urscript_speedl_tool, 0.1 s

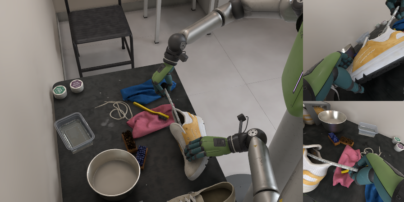R 63 997 919, 27 91 -31, -92 15 -36, 0, tips 14 44 123, 22 49 125, 5 48 124, -13 47 122, -27 49 109. L 167 1026 656, -45 89 4, 89 45 -2, 74, tips 15 2 126, 20 -90 126, 4 -86 126, -13 -83 122, -28 -85 109. Camera 1101, 0 75 67, 100 0 0

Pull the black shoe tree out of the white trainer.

speedl(in_tool([-0.043, -0.002, -0.007, 0.55, 0.00, 0.39]), a=5) # right
rq_move(255) # right
set_thumb([0.000, 0.000, 0.000]) # right
set_index([0.000, 0.000, 0.000]) # right
set_middle([0.000, 0.000, 0.000]) # right
set_ring([0.000, 0.000, 0.000]) # right
set_little([0.000, 0.000, 0.000]) # right
speedl(in_tool([0.000, 0.000, 0.000, 0.00, 0.00, 0.00]), a=5) # left
rq_move(98) # left
set_thumb([-0.014, 0.004, 0.001]) # left
set_index([0.000, 0.000, 0.000]) # left
set_middle([0.000, -0.014, 0.004]) # left
set_ring([0.000, 0.000, 0.000]) # left
set_little([0.000, 0.000, 0.000]) # left
